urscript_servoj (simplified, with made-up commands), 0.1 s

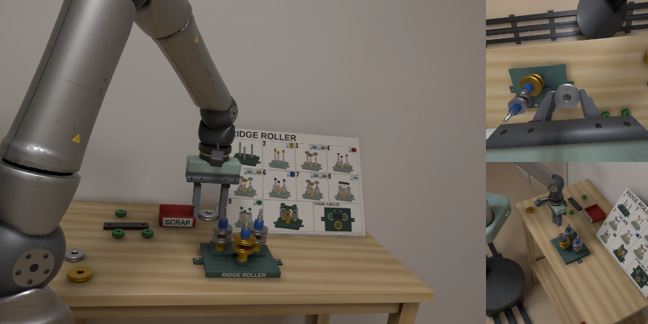R joints 7 15 13 116 -4 50 -38, 471 28 977, 0 0 -100, -72 69 0, 44. Torso joints 493. Base. Camera -213 -494 1319, 81 53 -25, 57 -81 12
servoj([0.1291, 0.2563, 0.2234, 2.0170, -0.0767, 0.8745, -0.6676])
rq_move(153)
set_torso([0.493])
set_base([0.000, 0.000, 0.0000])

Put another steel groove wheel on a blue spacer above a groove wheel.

servoj([0.1552, 0.3310, 0.2068, 1.8543, -0.0847, 0.9619, -0.7149])
rq_move(177)
